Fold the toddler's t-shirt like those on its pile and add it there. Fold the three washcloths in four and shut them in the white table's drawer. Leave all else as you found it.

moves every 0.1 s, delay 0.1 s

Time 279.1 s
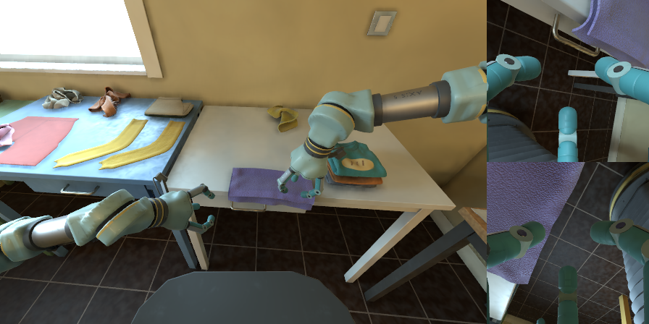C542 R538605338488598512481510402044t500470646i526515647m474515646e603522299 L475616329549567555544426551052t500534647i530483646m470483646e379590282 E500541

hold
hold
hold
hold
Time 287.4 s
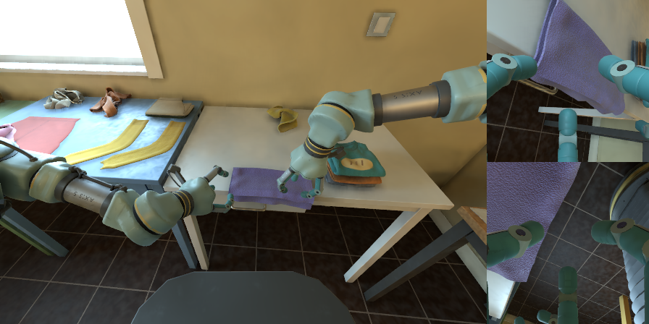C542 R536604340488598512482510402049t500467646i528516647m472516646e602521302 L484606342544550575525413543058t500537647i532481646m468482646e392554306 E500541

R487498513498499498500 L505507497500495501500
R484498517498499497500 L506509496499493501500
R482498519497498497500 L507510496499492500500
R480499520497498497500 L508512496499492500500
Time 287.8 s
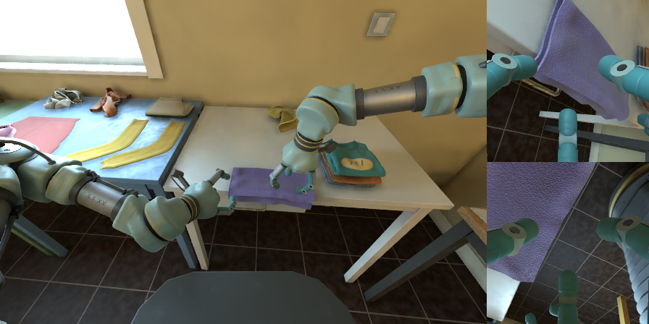C542 R532604345490599510484508402056t500464646i531518647m469518646e596521305 L485609341539551577523414545058t500537647i532481646m468482646e396557308 E500541

R480499521497498497500 L508512496500492500500
R480498521497498496500 L508512496500492500500
R480498520497498496500 L508511496500492500500
R480499520497498497500 L507511496500492501500
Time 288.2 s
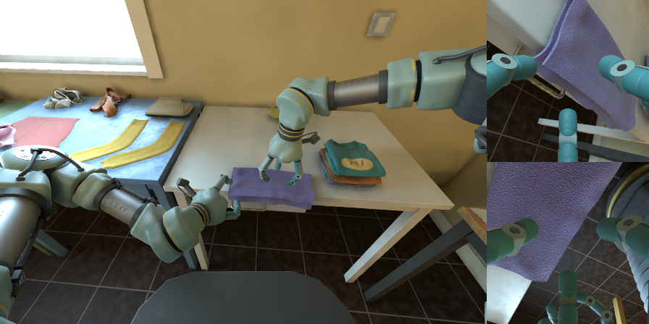C542 R525604352494600505486504401056t500464646i531518647m469518646e585521311 L488614340532551580518414548058t500537647i532481646m468482646e404564312 E500541

R480499520498498497500 L507511496500492501500
R480499519498498497500 L507511497500492501500
R479499518497498497500 L507511497500492500500
R478499517497499497500 L506510498500492500500
